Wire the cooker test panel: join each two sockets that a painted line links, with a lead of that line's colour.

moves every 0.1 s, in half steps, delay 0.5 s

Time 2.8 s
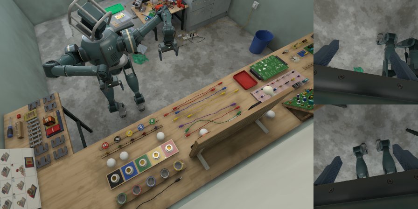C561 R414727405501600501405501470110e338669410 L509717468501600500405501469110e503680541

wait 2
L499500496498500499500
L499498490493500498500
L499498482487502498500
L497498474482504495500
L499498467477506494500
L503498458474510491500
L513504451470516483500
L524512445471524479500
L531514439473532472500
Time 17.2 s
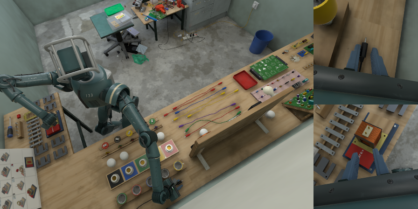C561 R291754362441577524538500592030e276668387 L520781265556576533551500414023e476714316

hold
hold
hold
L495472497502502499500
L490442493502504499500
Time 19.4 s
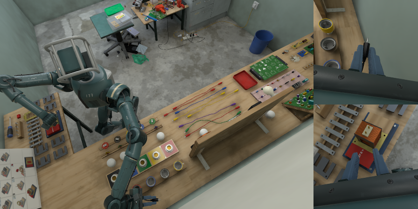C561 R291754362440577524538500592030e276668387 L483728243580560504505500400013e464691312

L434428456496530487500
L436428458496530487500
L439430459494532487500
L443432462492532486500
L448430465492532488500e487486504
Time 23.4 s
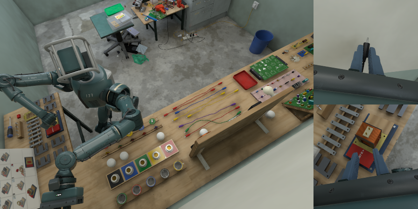C561 R291751362441577524538500592030e276667388 L421639223515503401401500485013e463665326

R499490498 L418506569511506501500
R500490500 L420506570510506499500
R500488500 L420506569510506499500e458470514
R502488499 L421506566509506502500e454470515
R502490499 L426506562509506502500
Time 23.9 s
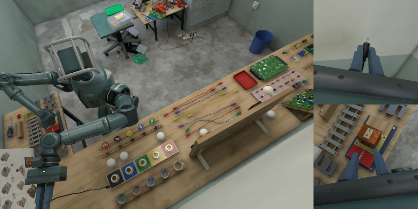C561 R291749362441577524538500592030e276666390 L400640241509511401400499490013e457659328

R500492500 L435504556508506500500
R499492498500498500500 L447504546506504500500
R499494498 L455502540506504500500
R500496500 L460502534
R500496500 L463502531504502499500
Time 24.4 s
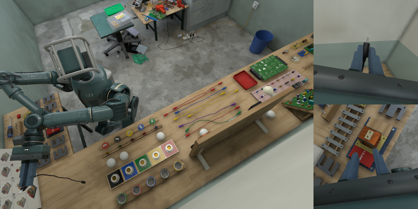C561 R292746361441577525538500592030e276664391 L378642259504520402400499496013e446651331

R500496500 L466504528504502499500
R500496500 L473502522504502501500
L484502511502502501500
L495500504
hold
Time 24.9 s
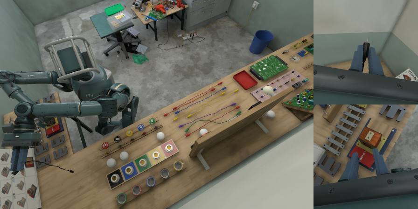C561 R292744361440577524537500593030e276664392 L367642269501525403400500499013e438649333

hold
hold
hold
hold
hold
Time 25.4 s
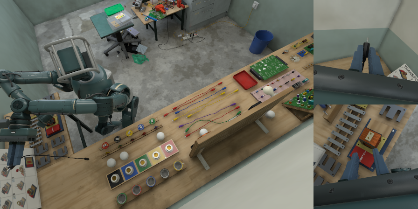C561 R292744361440577524537500593030e276663392 L362643273500527404400499500013e434647334

hold
hold
hold
B497502504
B492507510
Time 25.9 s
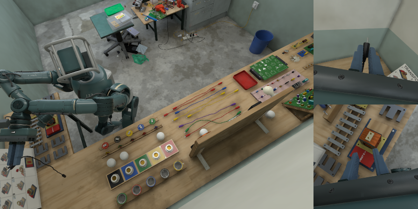C561 R291744361440577524537500593030e276663392 L362643273500527404400499500013e434647334

B487512518
B482517525
B478521532
B474525538
B470527543
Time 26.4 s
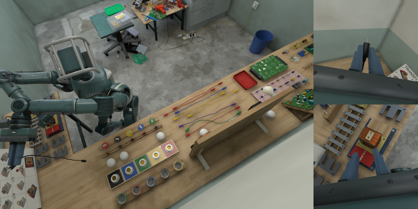C561 R292744361440577524537500593030e276663392 L363643273500527404400500500013e434647335

B466530547
B463533551
B461535554
B461535555
B461535555
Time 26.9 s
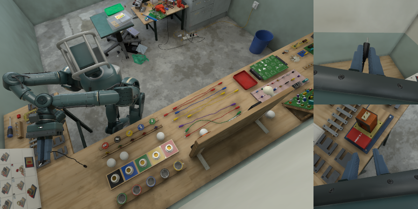C561 R314744357438577517526500597030e292663387 L394643278511527404401500488013e455647346

B461534554
B462533553
B463532551
B467530547
B470528543
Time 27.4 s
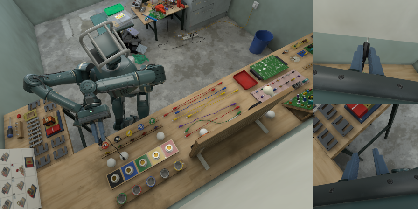C561 R351744357436577504506500600030e323663382 L446643295530527408405499469013e491647373

B474524538
B477521532
B482517525
B488512518
B493506511
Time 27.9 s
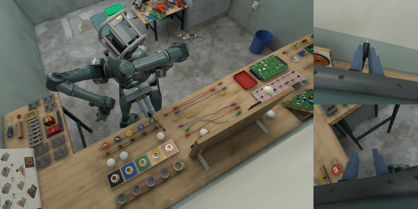C561 R389744364436577491486500599030e360663383 L494643324548527416413499450013e525647413

B498502504
B500503503
B501506506
B502510510
B503514514
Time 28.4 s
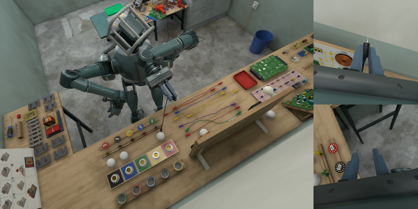C561 R404743370437577485477500597030e373663386 L512643338555527421418499443013e536647430

B503519519
B503522523
B503525525
B504527528
B504530531
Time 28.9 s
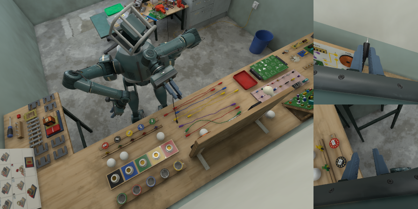C561 R410744368438577484474500597030e380663384 L519643340557527423420500440013e541647432

B505532534
B505534535
B505536537
B505537539
B505538540
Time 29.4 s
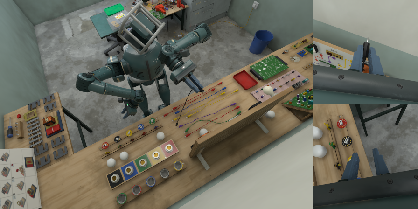C561 R435744366440577478465500594030e402663378 L546643349565527429426500433013e558647443

B506539540
B506539540
B506539540
B505537539
B505536538
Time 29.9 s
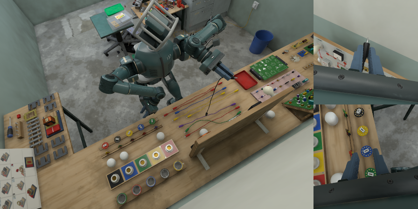C561 R469744367444577469452500588030e435663374 L582643366574527439436500423013e580647460

B505535536
B505534534
B504531532
B504528530
B504525527
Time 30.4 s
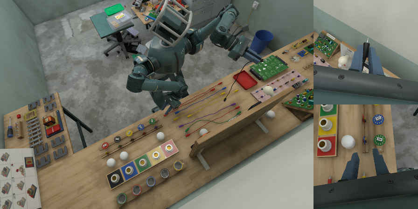C561 R501744372448577462441500580030e464663375 L613643386582527449447499415013e597647477

B504522523
B503519519
B502516516
B502512513
B502508509
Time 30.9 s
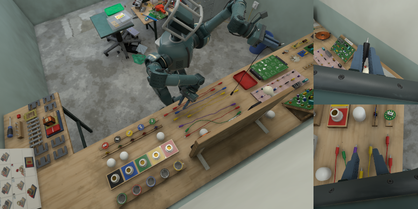C561 R530744381453577456431500572030e493663379 L639643408587527460458499409013e612647497

hold
hold
hold
hold
hold
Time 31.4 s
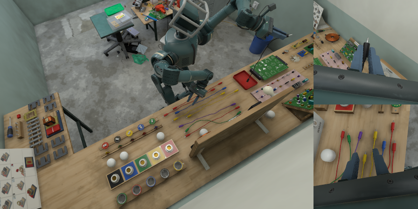C561 R545744387456577453426500568030e510663383 L652643421590527465464499407013e620647510

hold
hold
hold
hold
hold
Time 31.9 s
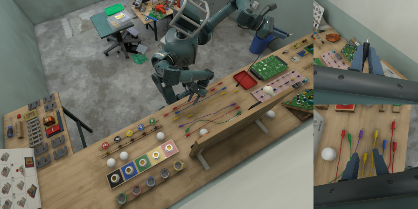C561 R545744387457577453426500568030e510663383 L652643421590527466464499407013e620647510

hold
hold
hold
hold
hold
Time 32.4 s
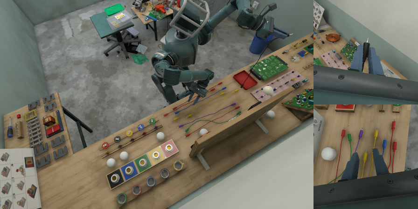C561 R545744387457577453426500568030e510663383 L652643421590527466464499407013e620647510

R500502500 L485504492501502502500
R500506500 L470510483
R500508500 L460514478501502504500
R502508499 L456516475503502503500
R502508499 L456516475504504505500
